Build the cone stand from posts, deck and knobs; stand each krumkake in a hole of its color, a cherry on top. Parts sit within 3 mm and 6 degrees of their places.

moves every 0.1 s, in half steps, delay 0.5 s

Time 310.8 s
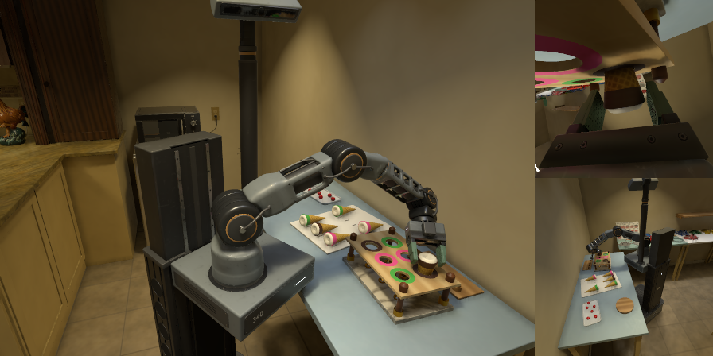C521 R615636429485559421598500481061e552565444

R500474500
R500450502502502500505
R492436515508506499500
R485436530515508496500
R481452548521512493500
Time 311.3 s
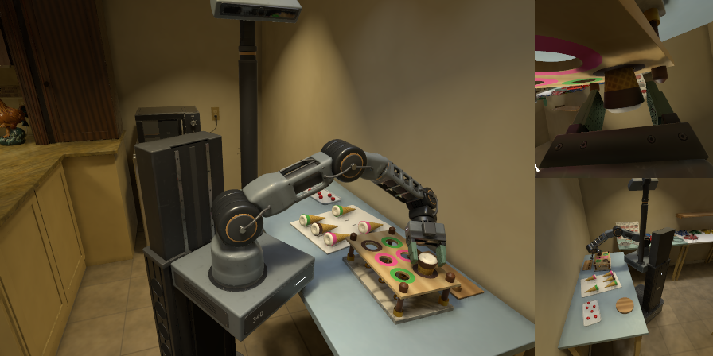C521 R615636429485559421598500481061e552565444

R477472559528516492500
R476488561530518492500
R476498561530520490500
R476504563528520490500
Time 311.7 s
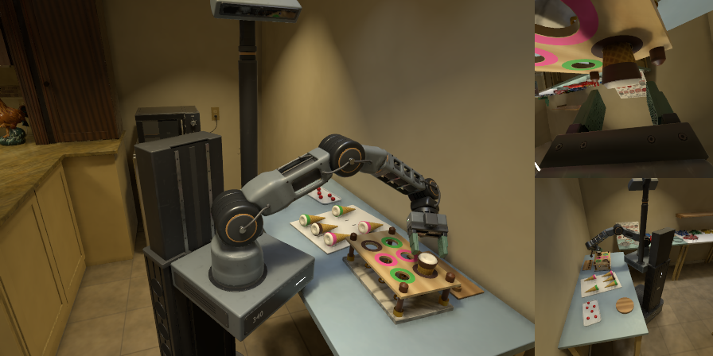C521 R614627430483561423598500479061e550560443

R478508563528518488500
R478510563528518486500
R478512563528518486500
R480514564528518486500
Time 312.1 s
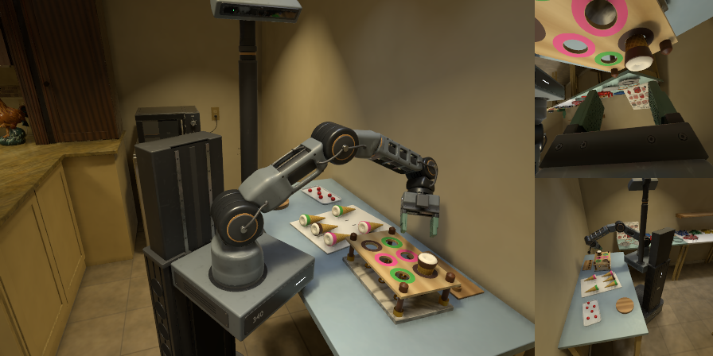C521 R609620442479576438595500468066e545553444

R480516564527518484500
R480518564525518484500
R480518564525516484500
R482520564525518482500
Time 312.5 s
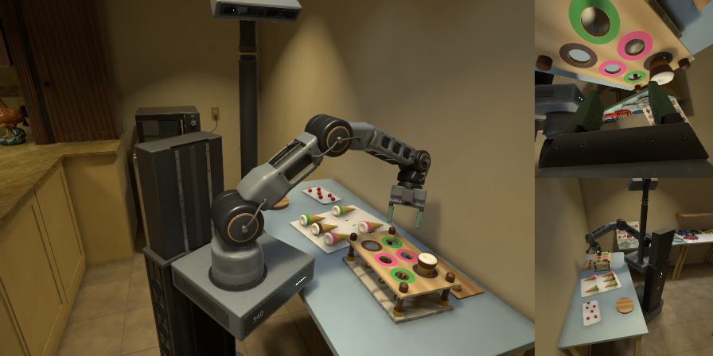C521 R604621456479589459589500454066e541548445

R482522564525518480500
R484524564523518479500
R484526564523518479500
R486526565523518479500
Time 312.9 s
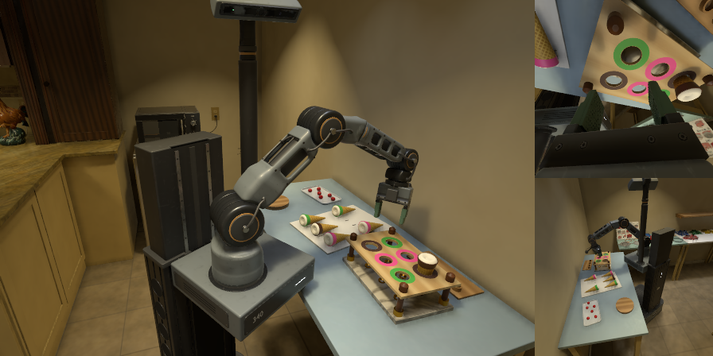C521 R600625471486597480582500442066e536543446

R486528565522516477500
R488532565520516477500
R490536565520518477500
R492542564518518476500
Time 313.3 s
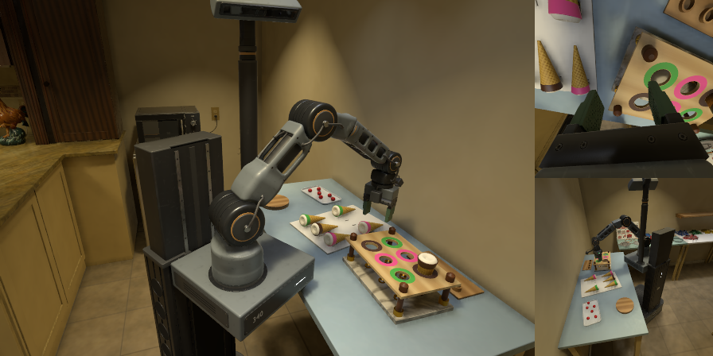C521 R596630485500600500573500431066e531540448

R497546560516516478500
R503542547511510483500
R506536529508506489500
R504520513
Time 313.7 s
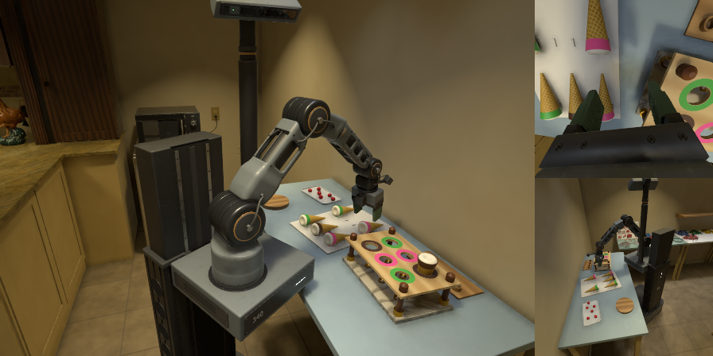C521 R593637500518597515563500422066e527539452

R502506502
hold
R500500500
R502502500
